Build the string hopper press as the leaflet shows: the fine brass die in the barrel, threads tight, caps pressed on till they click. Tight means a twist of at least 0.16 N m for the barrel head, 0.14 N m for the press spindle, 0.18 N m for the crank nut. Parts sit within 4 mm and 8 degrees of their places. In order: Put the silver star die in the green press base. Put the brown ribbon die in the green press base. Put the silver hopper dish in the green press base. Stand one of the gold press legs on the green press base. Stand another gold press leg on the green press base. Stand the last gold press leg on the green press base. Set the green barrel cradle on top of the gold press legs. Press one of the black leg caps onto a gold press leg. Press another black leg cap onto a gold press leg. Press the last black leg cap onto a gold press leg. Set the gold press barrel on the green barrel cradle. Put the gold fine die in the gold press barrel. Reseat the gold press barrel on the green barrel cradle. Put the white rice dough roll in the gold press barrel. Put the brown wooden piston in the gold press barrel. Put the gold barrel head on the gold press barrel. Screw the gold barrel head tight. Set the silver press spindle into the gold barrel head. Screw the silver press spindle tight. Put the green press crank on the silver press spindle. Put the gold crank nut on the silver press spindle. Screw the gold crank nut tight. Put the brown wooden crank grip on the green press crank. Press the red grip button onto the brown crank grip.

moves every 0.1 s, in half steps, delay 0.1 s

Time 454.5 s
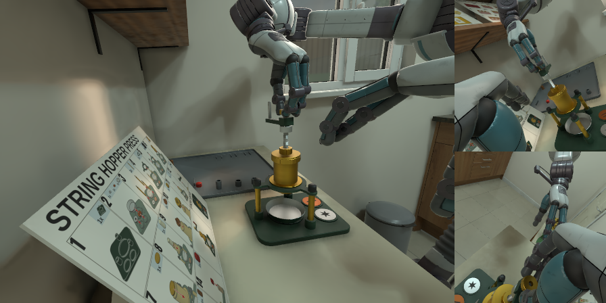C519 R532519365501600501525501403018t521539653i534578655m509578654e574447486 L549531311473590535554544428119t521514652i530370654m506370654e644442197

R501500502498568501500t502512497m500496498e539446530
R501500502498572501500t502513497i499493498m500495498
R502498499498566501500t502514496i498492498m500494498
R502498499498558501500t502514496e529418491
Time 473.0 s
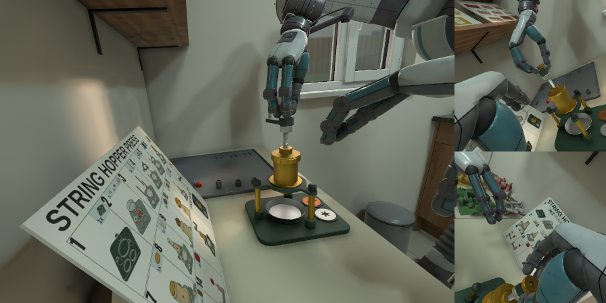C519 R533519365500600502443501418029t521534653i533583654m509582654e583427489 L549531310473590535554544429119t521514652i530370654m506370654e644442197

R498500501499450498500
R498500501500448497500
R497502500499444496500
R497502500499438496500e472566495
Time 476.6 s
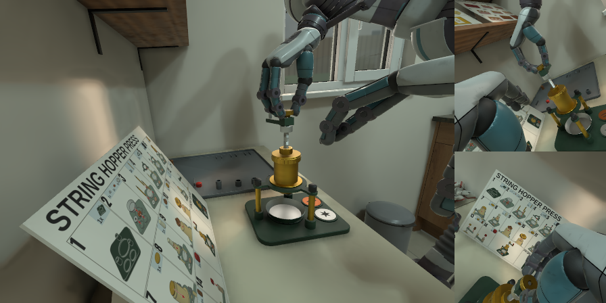C519 R533519365501600500401501488019t521539653i533580654m509577654e575421473 L549531311473590535554544428119t521514652i530370654m506370654e644442197

R500500494503586500500e459474398
R500500497503586500500
R499500496504586502500e465482400
R499500496503584500500
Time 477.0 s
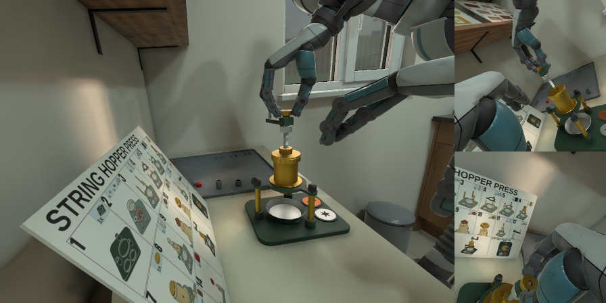C519 R533519365500600499412501547019t521539653i533580654m509577654e568418455 L549531311473590535554544428119t521514652i530370654m506370654e644442197

R499500496503584500500e478484405
R499500498504580499500e484484418
R497500497504564499500
R499500498502546499500
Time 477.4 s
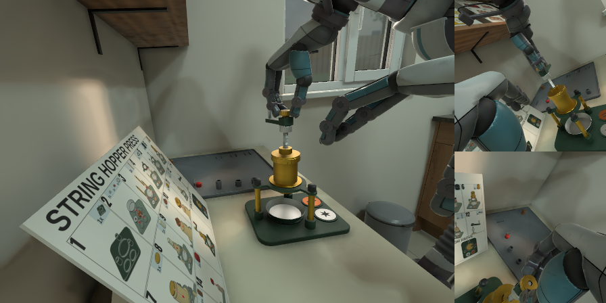C519 R533519364500600500452500588019t521539653i533580654m509577654e564416440 L549531311473590535554544428119t521514652i530370654m506370654e644442197

R498500501502526499500
R498500501
hold
hold
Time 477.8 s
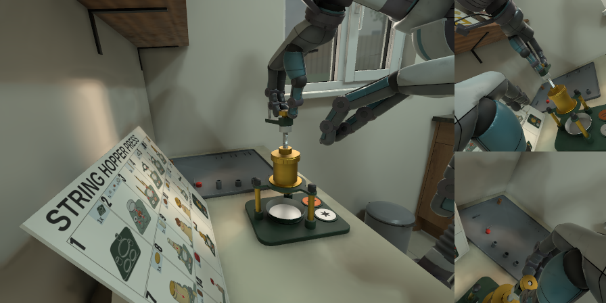C519 R533519364500600501467499594019t521539653i533579654m509577654e563417438 L549531311473590535554544428119t521514652i530370654m506370654e644442197

R500500500500496500500t502510497i499495499m500495498
R500500500500492500500t500503499i500498499m500498499
R500500500500478500500t500499500i500501500m500501500
R499500498500460500500e510490518
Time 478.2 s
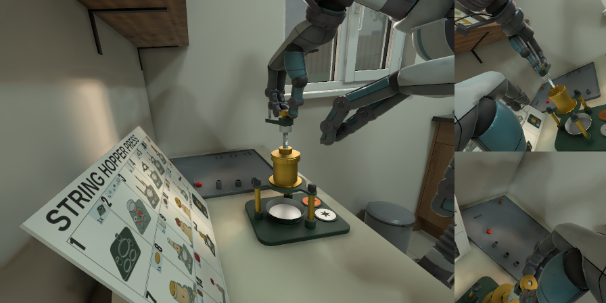C519 R533519364500600501462499593020t521538653i533580654m509577654e564417439 L549531311473590535554544429119t521514652i530370654m506370654e644442197

R500500500500438500500t500499500i500501500m500501500
R503500500500424500500i500501500m500501500
R504500502500416500500t500497500i500503500m500503500e524500572
R501498502498416501500i500503500m500504500e529502581
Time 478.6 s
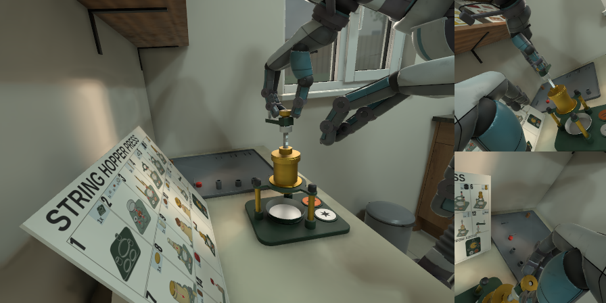C519 R533519364501600502425499566023t521537653i534582654m509579655e567415450 L549531310473590535554545429119t521514652i530370654m506370654e644442197

R500498503497416500500e535506594
R500500503497416500500t500498500i499500500
R500502503497416500500i500499500m500501500e537526600
R500500503497416500500
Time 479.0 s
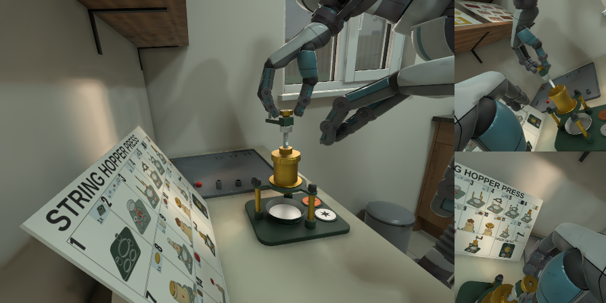C519 R533519364500600502401500510029t521534653i533584654m509582655e574418468 L549531310473590535554545429119t521514652i530370654m506370654e644442197

R501500504499416498500e541530592
R498500504499418498500
R497500503497424500500e534522563
R497500503496430498500
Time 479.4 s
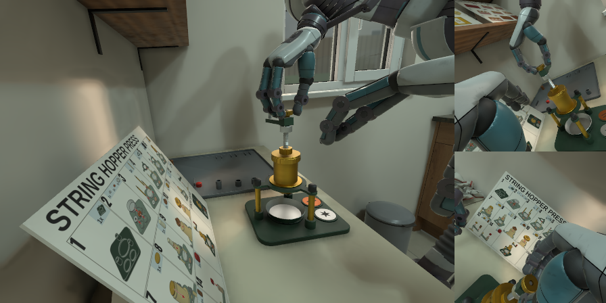C519 R533519365500600503412501452029t521533653i534583654m509583655e581423483 L549531311473590535554545429119t521514652i530370654m506370654e644442197

R498500501497436497500
R496500501497442497500e510514521
R497500500497448497500
R497500500497450497500
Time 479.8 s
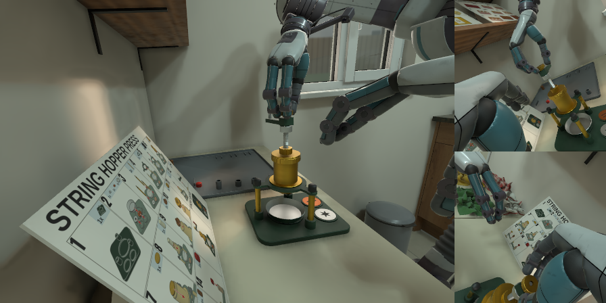C519 R533519365499600502442501418029t521533653i534583654m509583655e584426488 L549531311473590535554544429119t521514652i530370654m506370654e644442197

R497500500499450498500
R497502503499450498500e484560512
R497502503500444497500
R497500500500438497500
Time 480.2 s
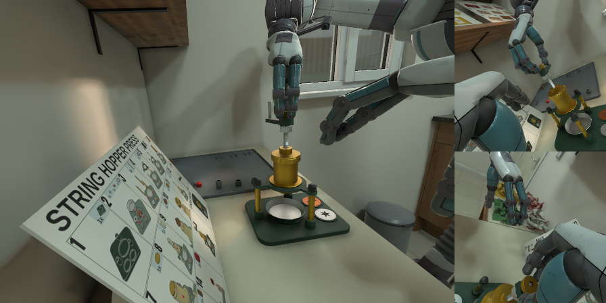C519 R533519365498600501476501403029t521533653i534583654m509583655e581437491 L549531311473590535554544428119t521514652i530370654m506370654e644442197

R499504498500432494500e464568486
R499502498502430496500
R500502497502438496500
R502500496500452497500e471528470
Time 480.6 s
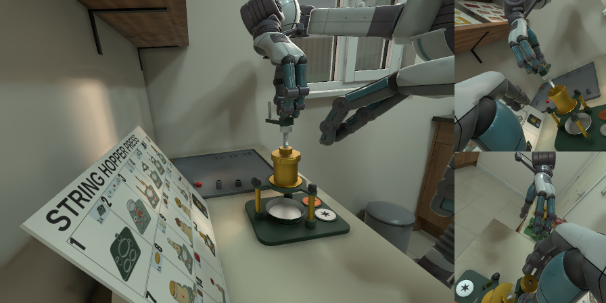C519 R532519365499600501524501403029t521533653i534583654m509583655e574449487 L549531311473590535554544428119t521514652i530370654m506370654e644442197

R503500497500474497500
hold
hold
R500500500502500499500
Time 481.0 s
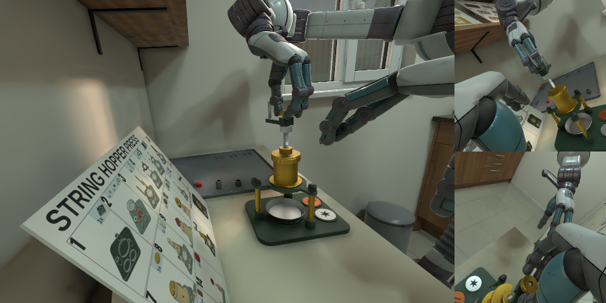C519 R532519365500600500540501408029t521533653i534583654m509583655e572451484 L549531311473590535554544428119t521514652i530370654m506370654e644442197

hold
Rt500502500m500498500
Rt500505500i500497500m500495500
R500498500500502500500
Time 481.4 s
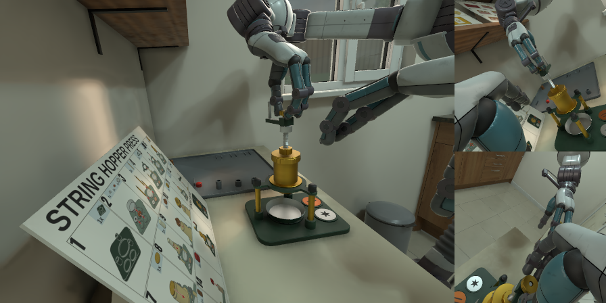C519 R532519365500600501540501408028t521534653i534583654m509582655e571451484 L549531311473590535554544428119t521514652i530370654m506370654e644442197

Rt500505500i500496500m500495500
R500500500500504500500t500499500i500496501m500495500
Ri500499501m500499500
R500500500500504500500t501506498i500500499m500498498
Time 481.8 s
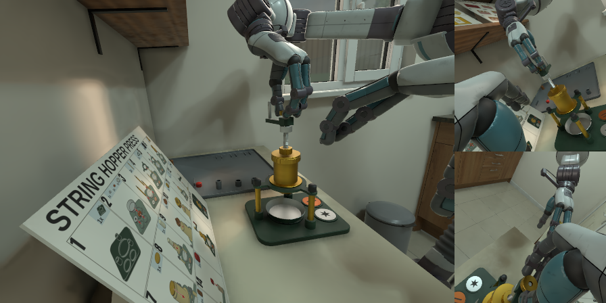C519 R532519365500600501538501408022t521536654i534579655m509577655e572450484 L549531311473590535554544428119t521514652i530370654m506370654e644442197

R500500503500518500500t502513497i499498499m500496498
R500500503500534500500t502517496i499495498m500494497e521478521
R501498502498554501500t502515496
R503498500498570501500i499493498m500493497e539444530
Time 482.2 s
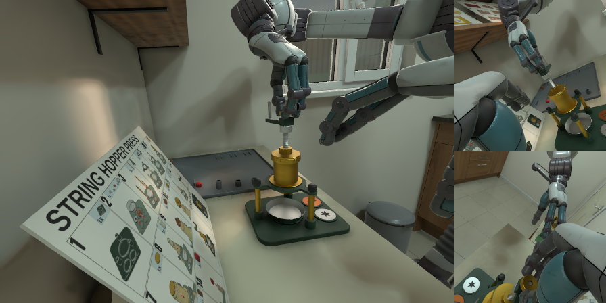C519 R532519365500600501522501402019t521539653i533580655m509578654e575446488 L549531311473590535554544428119t521514652i530370654m506370654e644442197

R503500500498572501500
R503498500498566501500i499494498m499491497
R502498499498560501500e529422493
R502498499498554501500
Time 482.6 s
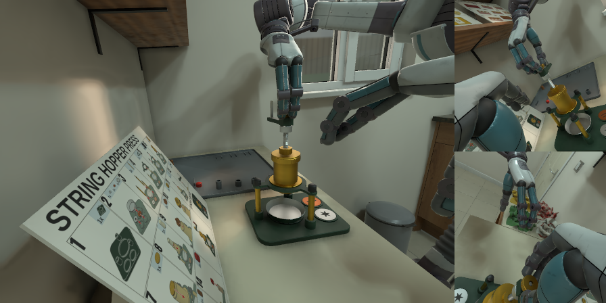C519 R533519365501600501473501404019t520539653i533579654m509578655e582433490 L549531311473590535554544429119t521514652i530370654m506370654e644442197

R502498499500550503500e515450490
R502500499500550503500e506478495
R503498500501552502500
R502498499500556500500
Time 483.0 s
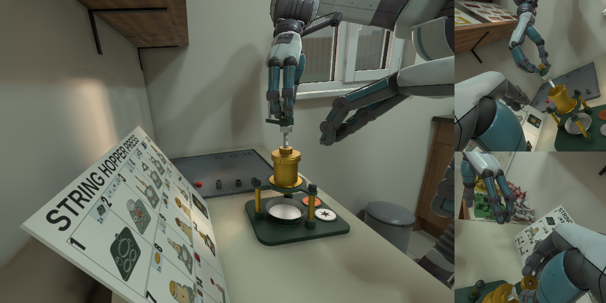C519 R533519365500600501440501420019t521539653i533579654m509577654e584425488 L549531311473590535554544429119t521514652i530370654m506370654e644442197

R502500499500564500500
R503500497501572502500e480482465
R503500497501578502500
R502500496501582502500e465470430
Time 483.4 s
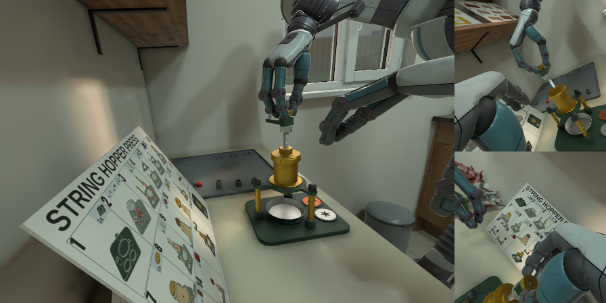C519 R533519365501600500410501456019t521539653i533580654m509577654e580423481 L549531311473590535554544428119t521514652i530370654m506370654e644442197

R502500496501586502500
R500500497503586503500e459468398
R500500497504586502500
R500500497503586500500e463478397
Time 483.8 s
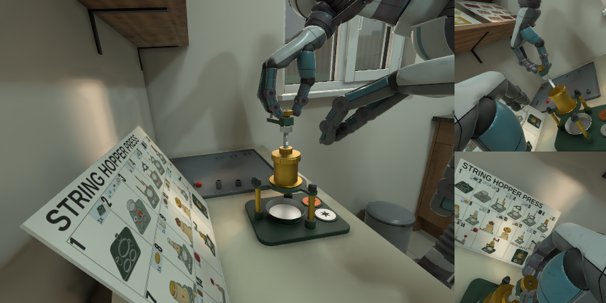C519 R533519365500600499401500516020t520539653i533579654m509579655e572417464 L549531311473590535554544428119t521514652i530370654m506370654e644442197

R500500497502586499500
R500500497503586500500e468494406
R499500498504586499500e475490410
R497500497504582499500e481488415
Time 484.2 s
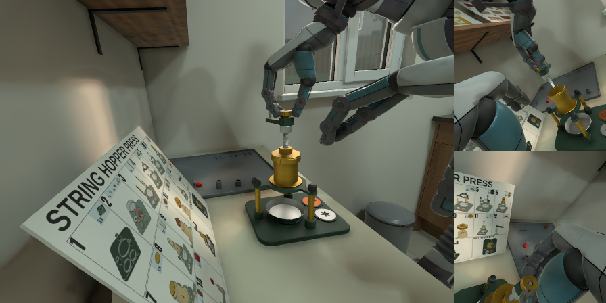C519 R533519364500600499428500570019t521539653i533579654m509577655e566415446 L549531311473590535554544428119t521514652i530370654m506370654e644442197

R499500498503566500500
R500500500502548499500e490502458
R498500501502528499500
hold
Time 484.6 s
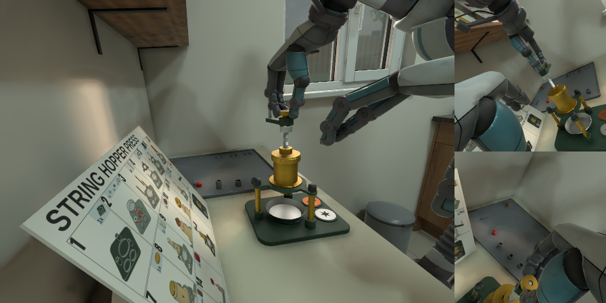C519 R533519364500600500464500593019t521539653i533579654m509577655e564415437 L549531310473590535554544428119t521514652i530370654m506370654e644442197

hold
hold
R500500500502498499500t501507498i500497499m500496498
R500500500500492500500t500501500i500499500m500499500
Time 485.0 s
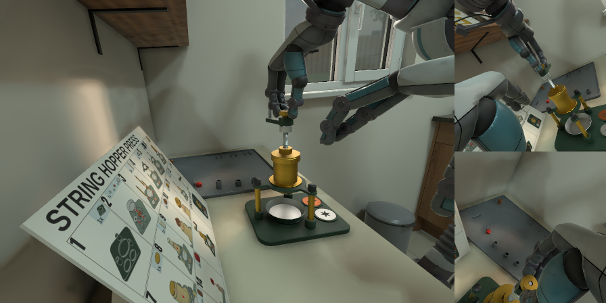C519 R533519364500600501466499594019t521539653i533579654m509577655e564415437 L549531311473590535554544428119t521514652i530370654m506370654e644442197

R500500500500476500500t500499500i500501500m500501500
R500500500500458500500
R503500500500438500500t500499500i500501500m500501500e517488544
R501498502500424500500i500501500m500501500
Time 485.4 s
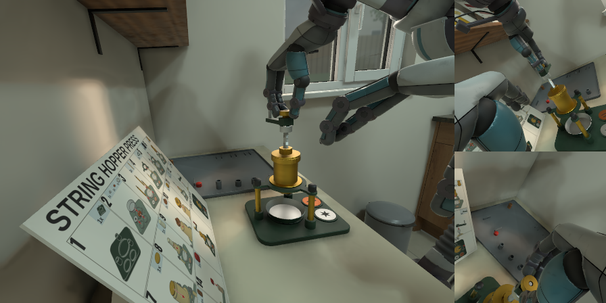C519 R533519364500600501446499584022t521537653i533581654m509579655e566414442 L549531311473590535554544429119t521514652i530370654m506370654e644442197

R501498502500418500500t500497500i500503500m500503500e525496574
R501498502500416500500i500502500
R503500503497414500500i500501500e534508593
R500500503497414500500i500499500m500502500
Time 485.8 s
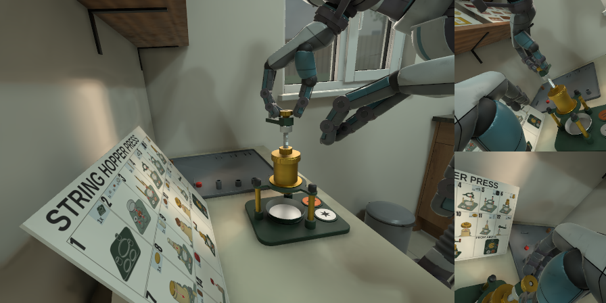C519 R533519364500600502408499540027t521535653i533583654m509581655e571414458 L549531311473590535554545429119t521514652i530370654m506370654e644442197

R500498503497416500500t500499500
R501500504497416500500e539532599
R500498503497416500500
R497498503497416500500e540526579
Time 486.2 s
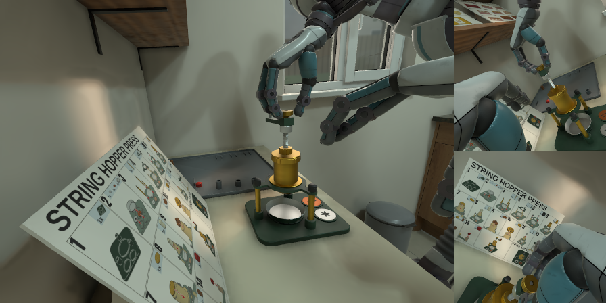C519 R533519365500600502402500479028t521534653i533582654m509583655e579419476 L549531311473590535554545429119t521514652i530370654m506370654e644442197

R497500503499420498500i500501500
R497500503497428497500
R497498500497436497500e513536542
R496500501496442498500
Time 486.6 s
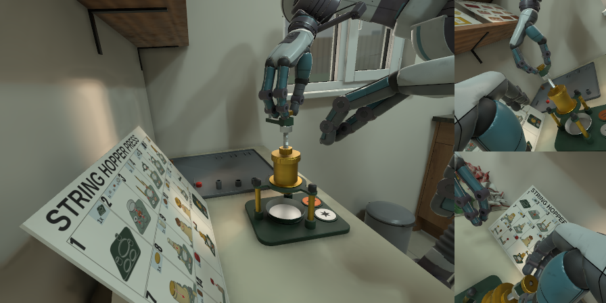C519 R533519365500600503428502431029t521534653i533583654m509583655e583424486 L549531311473590535554545429119t521514652i530370654m506370654e644442197

R496500501496448498500
R497498500499452498500
R500500500499452498500
R498502501499448498500
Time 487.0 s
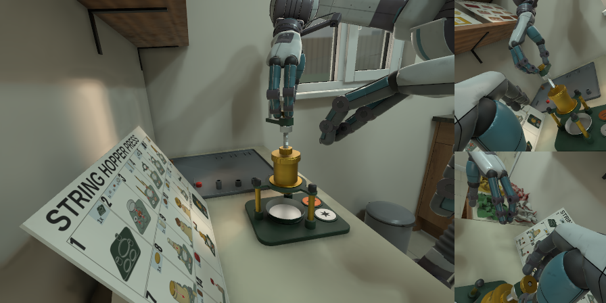C519 R533519365499600502459501409029t521534653i533583654m509583655e582432490 L549531311473590535554544428119t521514652i530370654m506370654e644442197

R497502503500442497500
R498502501500438497500
R497500500500432497500e464564481
R499500498502428496500
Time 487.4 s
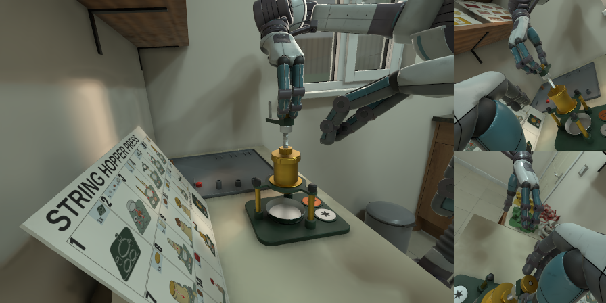C519 R533519365499600501500501400029t521534653i533583654m509583655e577446490 L549531311473590535554544428119t521514652i530370654m506370654e644442197

R499500496502438496500e463538464
R500504494500454497500
R500500497500474497500
hold
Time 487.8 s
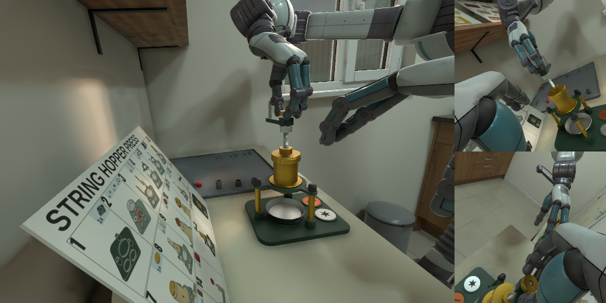C519 R532519364499600500540501408029t521534653i533583654m509583655e571452484 L549531310473590535554544429119t521514652i530370654m506370654e644442197

hold
hold
R502500499500502500500t500501500m500497499
Rt500504500i500496500m500494499
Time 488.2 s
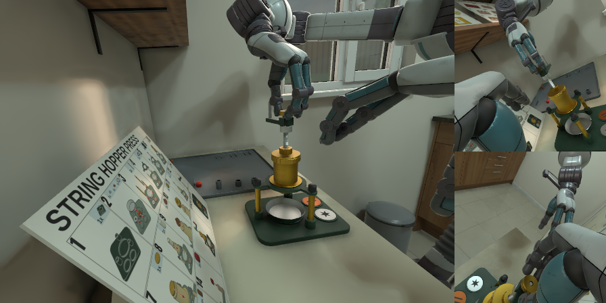C519 R532519365500600501541501409029t521534653i533583654m509583655e571453484 L549531311473590535554544428119t521514652i530370654m506370654e644442197

R500500500500504500500
Rt500504500m500496500
Rt500499500i500496500m500501500
R500500500500506500500t501501500i500499500m500499500
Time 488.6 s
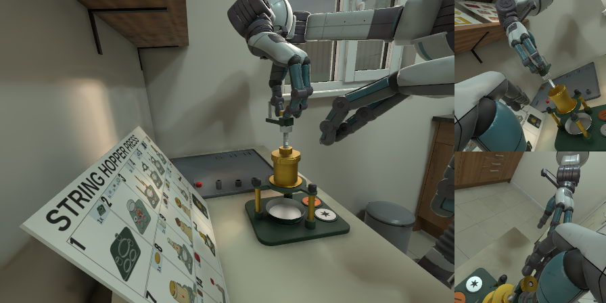C519 R532519365500600501539501408022t521536653i534580654m509578654e571452485 L549531311473590535554544429119t521514652i530370654m506370654e644442197

R500500500500520500500t501507498i500498499m500497498e512486514
R500500503500536500500t502513497i499496499m500494498
R500500503500556500500t501510498i499497499m500496499e532462530
R501498502498570501500t501510498i499496499m500496499
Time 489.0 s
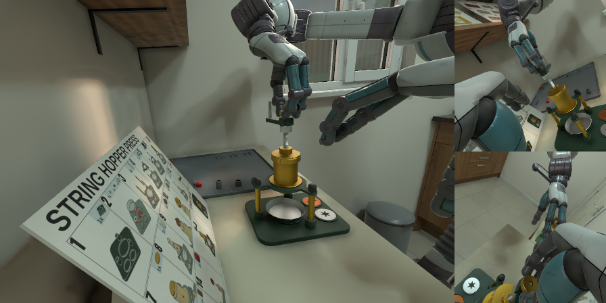C519 R532520365500600501521501402020t521538653i534579654m509578654e575448488 L549531310473590535554544429119t521514652i530370654m506370654e644442197

R503498500498570501500t501510497i499495498m500495498e538436522
R503498500498566501500t502512496i499494498m500493497
R502498499498560501500t503512497e527424498
R502498499498556501500i500496499
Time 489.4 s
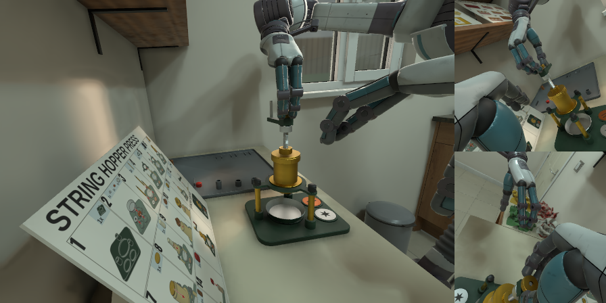C519 R533520365501600501473501404020t520538652i533579654m509578654e582434490 L549531311473590535554544428119t521514652i530370654m506370654e644442197

R502498499500552503500i499494499
R502498499500552503500
R502498499501554502500e498488491
R502500499501558502500
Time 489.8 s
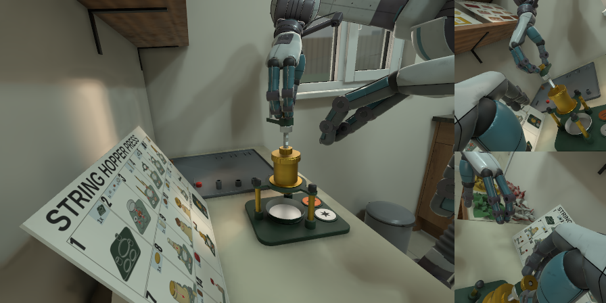C519 R533519365501600501439501421020t521538653i533579654m509578654e583425488 L549531311473590535554544428119t521514652i530370654m506370654e644442197

R500500500501566502500
R502498499500572503500
R503500497500578503500e469482447
R503500497501584502500
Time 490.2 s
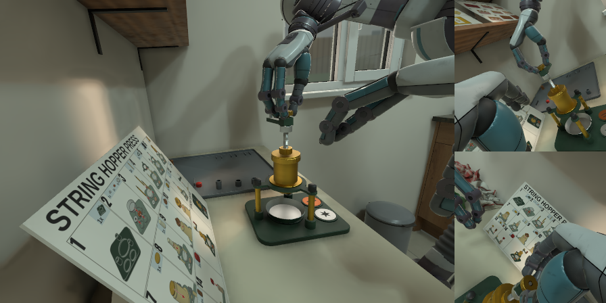C519 R533519365501600500409501458019t521538653i533579654m509578654e579425482 L549531311473590535554544428119t521514652i530370654m506370654e644442197

R502500496501586502500e458470412
R499500496503586500500
R500500497503586500500e459474398
R500500497503586500500
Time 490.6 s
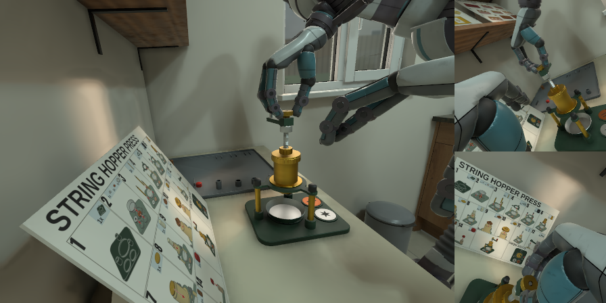C519 R533519365501600499402501518019t521538653i533579654m509578654e571420464 L549531311473590535554544428119t521514652i530370654m506370654e644442197

R500500497503584500500e466486397
R500500497503584500500e472484405
R500500497503584500500e479482409
R499500498504580499500
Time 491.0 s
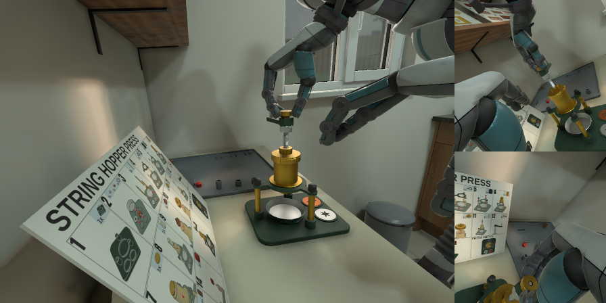C519 R533519364500600499430500571019t521538653i533579654m509578654e565417446 L549531311473590535554544428119t521514652i530370654m506370654e644442197

R499500498503566497500e484502442
R497500500502546499500
R498500501503526500500
hold
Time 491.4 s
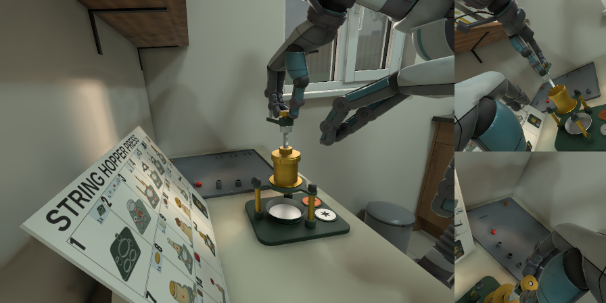C519 R533519364500600500465500594019t521538653i533579654m509577654e563417438 L549531310473590535554544428119t521514652i530370654m506370654e644442197

hold
hold
R500500500500496500500t501506498i500497499m500497499
R500500500499492498500t500499500i500499500m500499500
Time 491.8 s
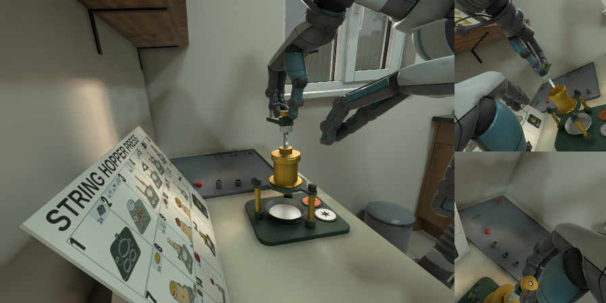C519 R533519364500600501466499594019t521538653i533579654m509577654e563417438 L549531311473590535554544429119t521514652i530370654m506370654e644442197

R500500500500478500500i500501500m500501500
R500500500500460500500
R502498499500438500500t500499500i500501500m500502500e516490539
R503498500500422500500i500501500m500502500
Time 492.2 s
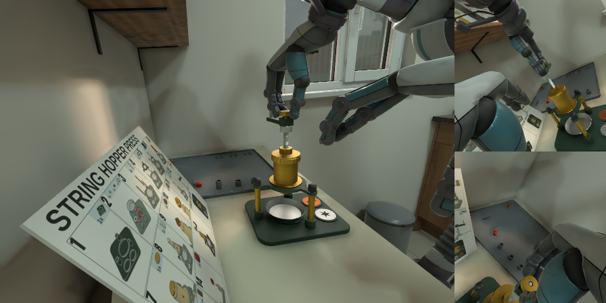C519 R533520364500600501447499585023t521536653i533580655m509579654e565417443 L549531311473590535554544429119t521514652i530370654m506370654e644442197

R501496502500416500500t500498500i500503500m500503500e528492574
R503498503499416498500i500502500
R501498502499416498500e532510594
R500496503498414501500t500499500e539512602
